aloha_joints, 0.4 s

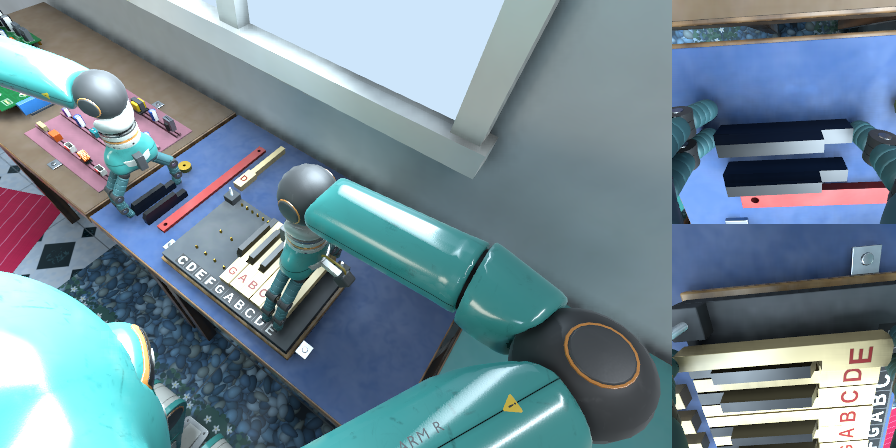R joints 119 63 -85 125 97 -79 -91, 398 -106 55, -2 0 -100, -100 3 2, 126, tips 0 -83 141, 12 81 143, -12 82 142. L joints 94 94 -73 134 -89 77 57, 379 284 18, -1 1 -100, 99 -11 -1, 95, tips 0 57 146, 12 -56 147, -12 -56 146. Torso joints 377. Base. Camera 188 -275 619, 50 29 -82, 59 -81 7
[1.647, 1.646, -1.279, 2.337, -1.559, 1.344, 0.990, 0.76, 0.000, 0.057, 0.146, 0.012, -0.056, 0.147, -0.012, -0.056, 0.146, 2.080, 1.095, -1.488, 2.186, 1.701, -1.379, -1.580, 1.00, 0.000, -0.083, 0.141, 0.012, 0.081, 0.143, -0.012, 0.082, 0.142, 0.377, 0.000, 0.000, 0.000]

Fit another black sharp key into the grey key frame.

[1.644, 1.645, -1.280, 2.335, -1.563, 1.342, 0.990, 0.67, 0.000, 0.051, 0.147, 0.012, -0.046, 0.147, -0.012, -0.046, 0.147, 2.060, 1.087, -1.498, 2.184, 1.674, -1.367, -1.576, 1.00, 0.000, -0.071, 0.146, 0.012, 0.071, 0.147, -0.012, 0.072, 0.146, 0.377, 0.000, 0.000, 0.000]
